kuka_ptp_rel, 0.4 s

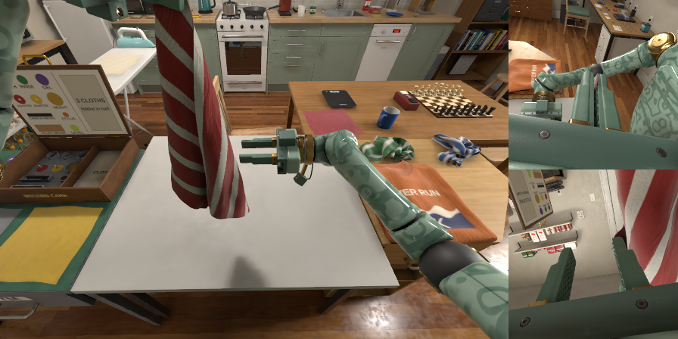R joints 45 22 -38 89 128 -63 -47, 510 21 1076, 5 100 -8, -100 5 0, 42. L joints 84 33 -34 88 164 -99 172, 443 90 1365, -24 -94 -22, -97 25 -2, 2. Torso joints 358. Base. Head 0 46. Camera 140 0 1396, 70 0 -72, 0 -100 0

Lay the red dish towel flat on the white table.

R: PTP_REL {A1 -2.78, A2 -3.13, A3 -0.32, A4 1.54, A5 -6.89, A6 7.48, A7 -0.75}
L: GRIP(0.0)
